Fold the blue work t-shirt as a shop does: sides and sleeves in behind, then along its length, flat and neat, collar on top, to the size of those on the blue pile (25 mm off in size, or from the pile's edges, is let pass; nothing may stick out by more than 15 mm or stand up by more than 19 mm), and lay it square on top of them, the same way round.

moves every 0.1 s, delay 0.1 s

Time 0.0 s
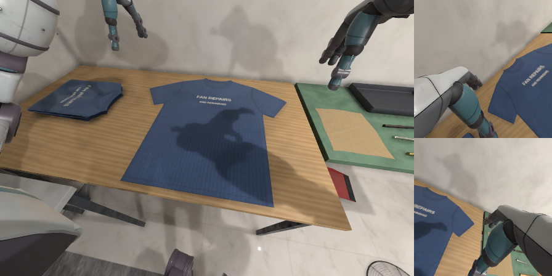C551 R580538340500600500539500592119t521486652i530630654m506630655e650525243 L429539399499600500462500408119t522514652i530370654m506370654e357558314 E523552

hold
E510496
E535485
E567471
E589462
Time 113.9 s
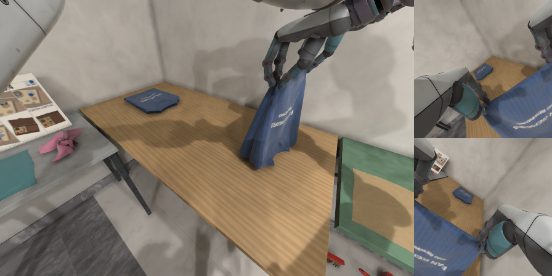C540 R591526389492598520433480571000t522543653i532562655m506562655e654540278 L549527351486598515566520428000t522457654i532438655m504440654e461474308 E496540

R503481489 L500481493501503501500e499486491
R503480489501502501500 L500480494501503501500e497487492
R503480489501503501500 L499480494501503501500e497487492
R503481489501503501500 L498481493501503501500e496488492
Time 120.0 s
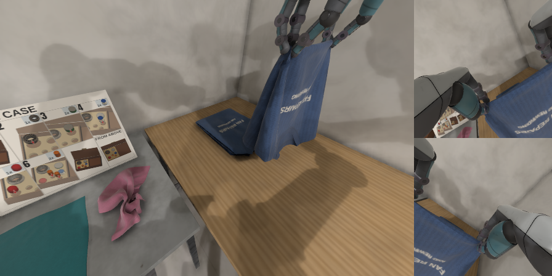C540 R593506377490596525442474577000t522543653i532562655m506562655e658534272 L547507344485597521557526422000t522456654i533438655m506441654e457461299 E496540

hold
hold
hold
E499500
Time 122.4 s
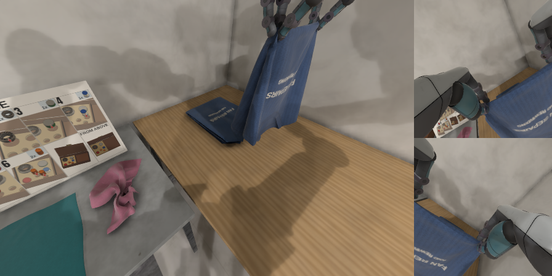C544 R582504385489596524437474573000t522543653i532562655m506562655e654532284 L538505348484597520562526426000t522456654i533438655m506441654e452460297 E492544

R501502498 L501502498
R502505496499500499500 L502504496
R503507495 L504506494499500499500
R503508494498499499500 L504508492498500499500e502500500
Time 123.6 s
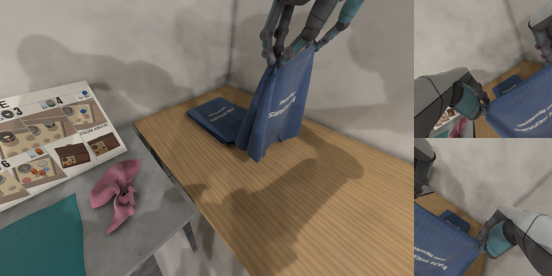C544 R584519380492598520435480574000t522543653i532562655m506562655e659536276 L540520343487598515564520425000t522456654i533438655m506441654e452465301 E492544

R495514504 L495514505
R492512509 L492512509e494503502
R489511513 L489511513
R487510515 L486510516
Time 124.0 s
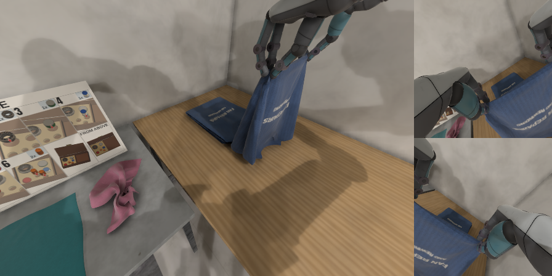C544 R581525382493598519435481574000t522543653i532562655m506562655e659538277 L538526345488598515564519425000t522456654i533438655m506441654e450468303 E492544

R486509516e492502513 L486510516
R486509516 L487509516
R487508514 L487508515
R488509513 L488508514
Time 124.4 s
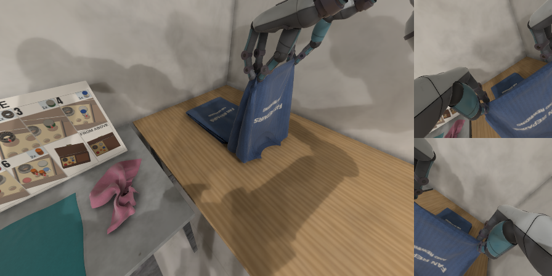C544 R576530389493598519435481574000t522543653i532562655m506562655e655539283 L533531351488598514564519425000t522456654i533438655m506441654e445471305 E492544

R488508514 L489508513
R488507514 L488507514
R488507514 L487507514
R487507514500500499500 L487507514e490504501
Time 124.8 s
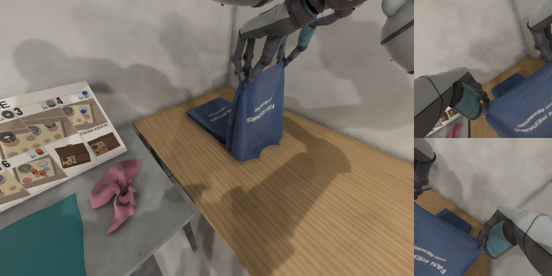C544 R570533395493598519435481574000t522543653i532562655m506562655e651541288 L527534358488598514564519425000t522456654i533438655m506441654e440474306 E492544

R487507514 L488507514e491502500
R488507514 L488506514500500499500
R488507514500500500500 L488507514
R488508514 L488508514499500500500
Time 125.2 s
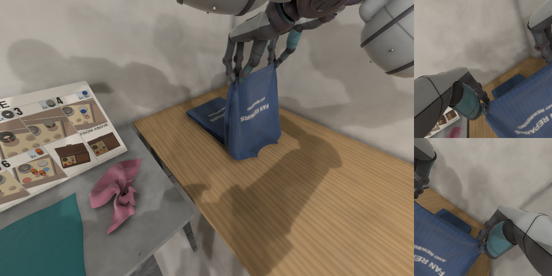C544 R565536401493598518435482574000t522543653i532562655m506562655e646542294 L522537364488598514564518425000t522456654i533438655m506441654e436476307 E492544

R488508514 L488508514
R489509513500500499500e490500511 L488508513500500499500
R489509512e490499511 L489509513
R488509512 L489510513500500499500
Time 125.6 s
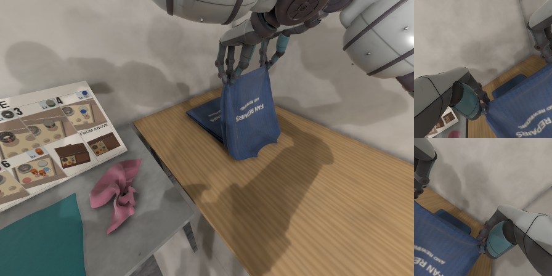C544 R560540407494598518435483574000t522543653i532562655m506562655e641544300 L517541370489598513564517425000t522456654i533438655m506441654e432479308 E492544

R489510513499500500500 L489510513
R490511513 L489510513499500499500e492505501
R488511513499500499500 L489511513
R489511512 L489511512
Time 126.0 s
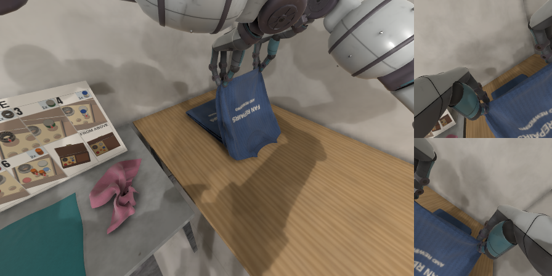C544 R555544413494598516435484574000t522543653i532562655m506562655e637545304 L512545376490599512564516425000t522456654i533438655m506441654e428482309 E492544

R489511512500500499500 L489511512500500499500
R490512512500501499500 L489511512499500499500
R489511512 L490511512
R490510511499500499500 L491511511499500499500
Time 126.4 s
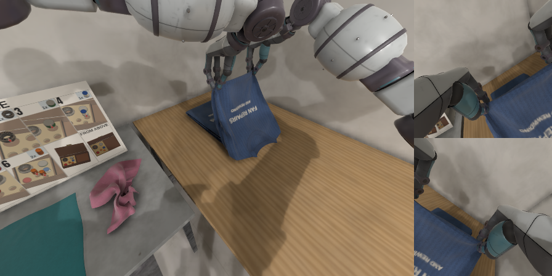C544 R550549418496599515435486574000t522543653i532562655m506562655e632546309 L507550381491599511564514425000t522456654i533438655m506441654e425486310 E492544

R492509509 L492510509
R493508507 L493507508
R496506505 L495505506e498501500
R497504504500500499500 L497504504e500500500
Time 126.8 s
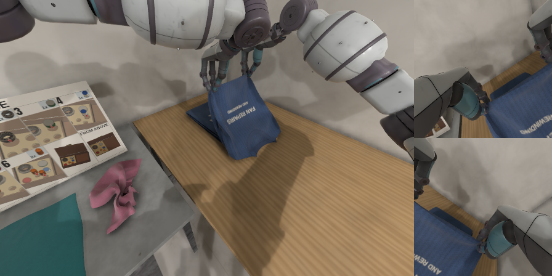C544 R547554422497599514435487575000t522543653i532562655m506562655e627548312 L504555385492599509564513425000t522456654i533438655m506441654e423490311 E492544

L498502501500500499500e499500500
hold
R500499500 L500499500
hold
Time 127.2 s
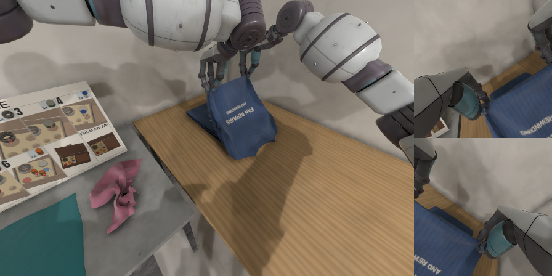C544 R546555423498599514435488575000t522543653i532562655m506562655e626548313 L503556386492599509565512425000t522456654i533438655m506441654e422490311 E492544

hold
hold
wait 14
R499502502 L499502502
R497504504 L497504504
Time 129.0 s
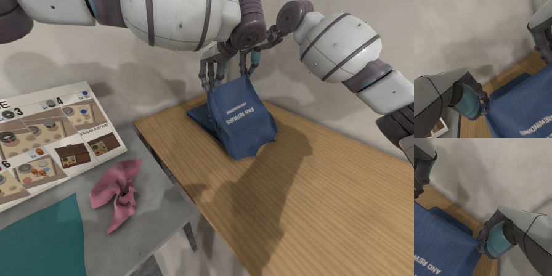C544 R546555423498599514435488575000t522543653i532562655m506562655e626548313 L503556386492599510564512425000t522456654i533438655m506441654e422490311 E492544

R496506507499500500500 L495506507499500500500
R495508509 L494508509
R493510511499500499500 L494510511
R492512512 L493512512500500499500
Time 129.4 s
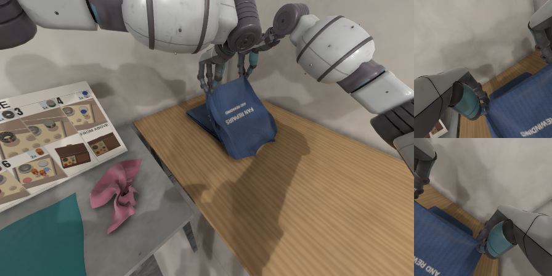C544 R544557426497599513435488575000t522543653i532562655m506562655e624549315 L501558389492599509564511424000t522456654i533438655m506441654e421492311 E492544

R492513513499500499500 L492513513499500499500
R492514513e488499509 L491514513499500499500
R491513513499500499500 L492513513499500499500
R491512512 L492513513499500499500e498508502
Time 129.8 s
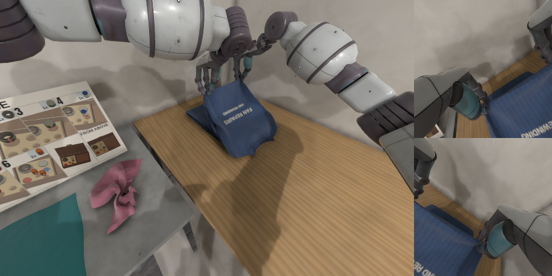C544 R541563432499599511434491575000t522543653i532562655m506562655e618549318 L498564394493600507565510424000t522456654i533438655m506441654e420496313 E492544

R491513512500500499500 L492513513499500498500e497506501
R492515512499501498500 L491514512
R490514512 L491514512499500499500
R490514512499500499500 L490514512499500499500
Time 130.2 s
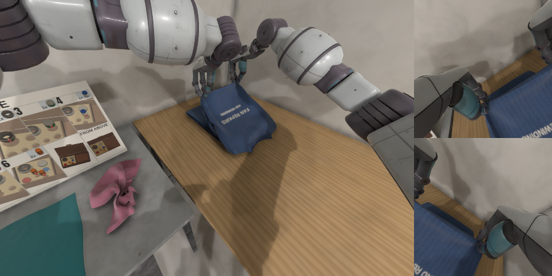C544 R537569437501600510435493575000t522543653i532562655m506562655e612550322 L494570400495600505565507424000t522456654i533438655m506441654e419500314 E492544

R491514511499500499500 L490514511499500498500
R491514511499500498500 L491514510499500498500
R490514511499500498500 L491514511499500499500
R491514511499500498500 L491514511499500499500
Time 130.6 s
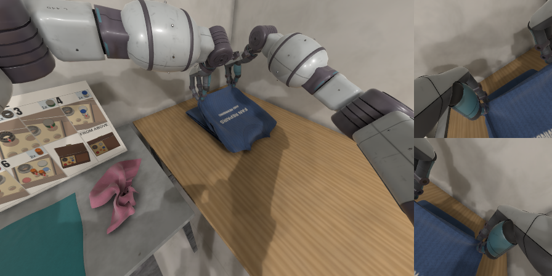C544 R533575442502600508435496576000t522543653i532562655m506562655e605551325 L490576405498600503565504424000t522456654i533438655m506441654e417505314 E492544

R491515510498500498500 L490515511498500498500e497508501
R491515510 L490515511498500498500
R490515511499501499500 L491515511499500498500
R491515511498501498500 L491515510499500498500
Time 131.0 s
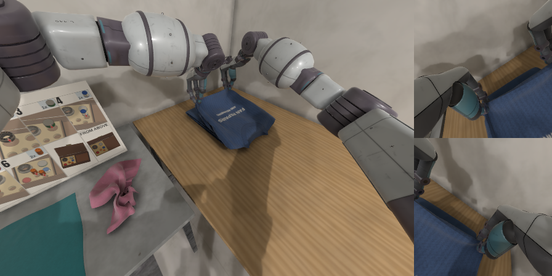C544 R529581446505600505434499576000t522543653i532562655m506562655e597551328 L486582409500600500565500424000t522456654i533438655m506441654e416509315 E492544

R490515510498500498500 L491515510498500498500
R490514510498500498500 L491515510498500498500
R491515510498500497500 L490515510498500498500
R490514509498500497500 L490514509498500498500
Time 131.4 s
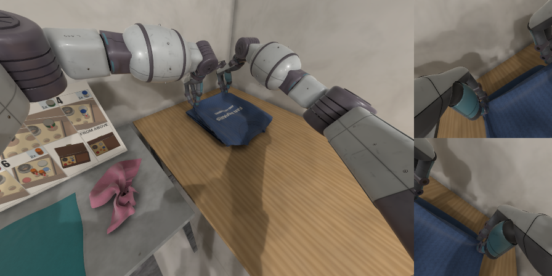C544 R525588451507600501435504576000t522543653i532562655m506562655e587552332 L482589414503600497565496424000t522456654i533438655m506441654e415514316 E492544

R490512507498501497500 L490513507498500498500e498508501
R492510505498501498500 L492511505498500498500e498505500
R494507503499500498500 L494507504498500498500
R496505502 L496505502
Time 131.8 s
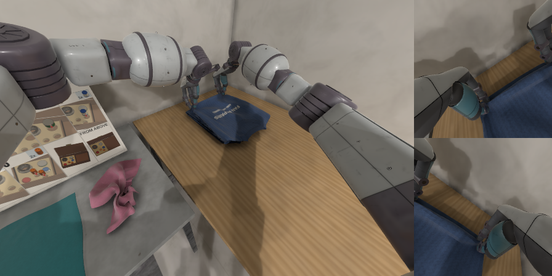C544 R522594454511599497436509576000t522543653i532562655m506562655e578550334 L478595417506600493565491424000t522456654i533438655m506441654e415518316 E492544

R498503501 L497503501
R499502501499500500500
hold
R500501500500500500500
